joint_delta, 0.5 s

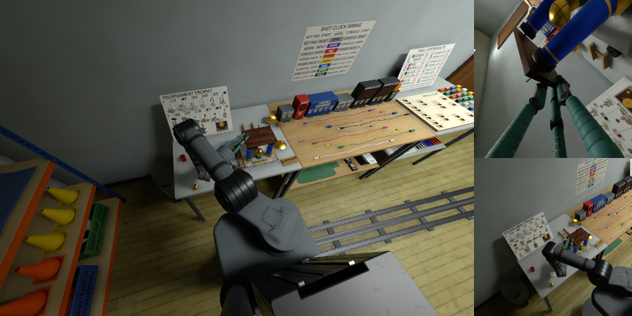R joints -39 18 83 120 -139 115 73, 559 -65 941, 54 -84 0, -1 0 -100, 20. Torso joints 791. Base. Head -17 56. Camera 8 148 1613, 53 -16 -83, -29 -96 0

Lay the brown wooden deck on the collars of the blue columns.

R502497511488502503496493 B500500500
